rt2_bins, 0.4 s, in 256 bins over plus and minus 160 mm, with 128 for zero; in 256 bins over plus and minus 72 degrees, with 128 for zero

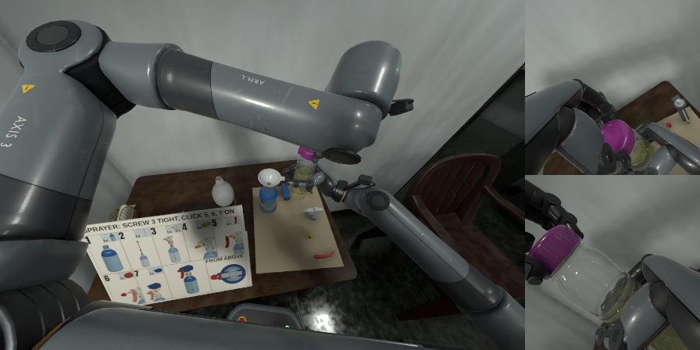R 473 -34 299, -18 98 -1, 98 18 -4, 12, tips 17 17 122, 24 53 125, 6 39 120, -12 44 119. L 473 -78 398, 1 -1 -100, -95 -31 0, 38, tips 17 -18 123, 26 -73 125, 6 -72 124, -14 -43 56. Base. Head 6 49. Camera 128 7 681, 66 7 -75, 10 -100 0

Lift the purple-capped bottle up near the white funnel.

0 128 128 128 128 128 128 255 128 128 128 128 127 128 128 128 128 128 127 127 128 128 127 128 128 128 149 127 155 135 129 114 131 128 116 133 128 128 128 128 128 128 128 128
